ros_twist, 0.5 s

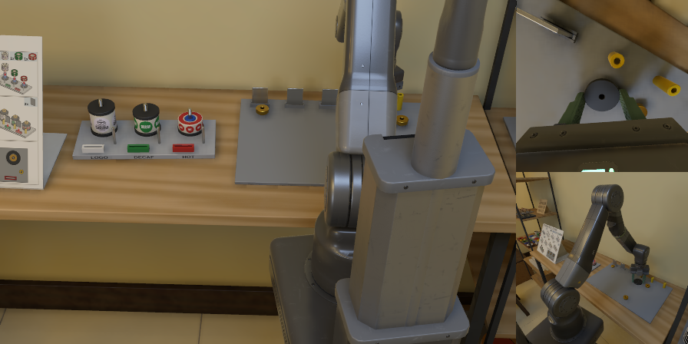R 533 -161 23, 0 0 -100, 37 -93 0, 57. Base. Camera -807 298 975, 77 -12 -62, -14 -99 1

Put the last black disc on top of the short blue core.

twist: {linear: {x: 0.003, y: 0.061, z: 0.118}, angular: {x: 0.00, y: 0.00, z: -0.07}}
gripper: {position: 0.047}
cmd_vel: {linear: {x: 0.000, y: 0.000}, angular: {z: 0.000}}
